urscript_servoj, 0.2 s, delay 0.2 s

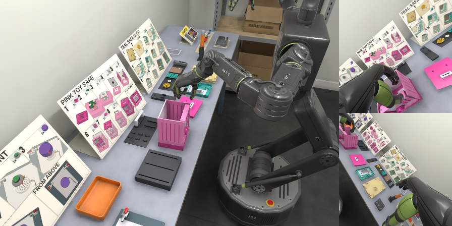R joints 79 87 -27 129 -71 95 -154, 300 -304 384, 1 0 -100, 92 39 1, 96, tips 15 -12 123, 21 106 124, 4 106 125, -13 107 122, -28 104 102. L joints 119 80 -116 128 65 -65 56, 429 315 203, 1 0 -100, -100 -3 -1, 37, tips 15 -20 125, 24 -73 126, 7 -72 126, -10 -41 66, -21 -39 60. Torso joints 417. Base. Camera 187 1210 880, 25 -73 -64, -95 -33 -1
servoj([1.3761, 1.5101, -0.4663, 2.2562, -1.2407, 1.6644, -2.6958]) # right
rq_move(0) # right
set_thumb([0.015, -0.012, 0.123]) # right
set_index([0.021, 0.106, 0.124]) # right
set_middle([0.004, 0.106, 0.125]) # right
set_ring([-0.013, 0.107, 0.122]) # right
set_little([-0.028, 0.104, 0.102]) # right
servoj([2.0767, 1.3931, -2.0330, 2.2370, 1.1333, -1.1374, 0.9796]) # left
rq_move(156) # left
set_thumb([0.015, -0.020, 0.125]) # left
set_index([0.024, -0.073, 0.126]) # left
set_middle([0.007, -0.072, 0.126]) # left
set_ring([-0.010, -0.041, 0.066]) # left
set_little([-0.021, -0.039, 0.060]) # left
set_torso([0.417])
set_base([0.000, 0.000, 0.0000])

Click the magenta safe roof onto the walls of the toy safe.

servoj([1.3804, 1.5041, -0.4643, 2.2530, -1.2404, 1.6724, -2.6935]) # right
servoj([1.9405, 1.0695, -2.0515, 2.2365, 0.9826, -1.0897, 1.2873]) # left
set_torso([0.416])
set_base([0.000, 0.000, -0.0001])
